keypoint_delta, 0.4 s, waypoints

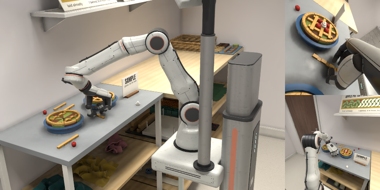R -251 699 1569, 0 100 0, 69 0 72, 9, tips 24 45 154, 25 88 157, 9 62 105, -14 57 94, -31 55 84. Base. Camera 1564, -1 35 94, 100 4 0

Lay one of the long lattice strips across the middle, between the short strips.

R498509501505500503499500496t500500500i500500500m500500500l500500500 B500500500
